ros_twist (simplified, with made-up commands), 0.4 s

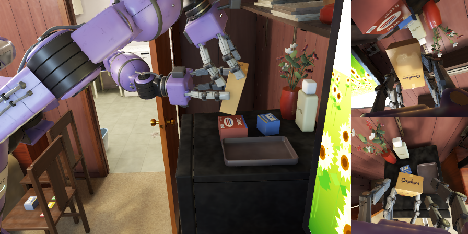R 739 86 1375, 49 7 -87, -35 -90 -27, 101. L 724 112 1310, 93 -36 1, 34 90 28, 68. Camera 576 -626 1565, 0 91 -41, 100 -4 -9

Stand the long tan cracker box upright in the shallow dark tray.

right_twist: {linear: {x: 0.015, y: 0.002, z: -0.027}, angular: {x: 0.00, y: 0.00, z: 0.00}}
right_gripper: {position: 0.101}
left_twist: {linear: {x: 0.000, y: 0.000, z: 0.000}, angular: {x: 0.00, y: 0.00, z: 0.00}}
left_gripper: {position: 0.065}
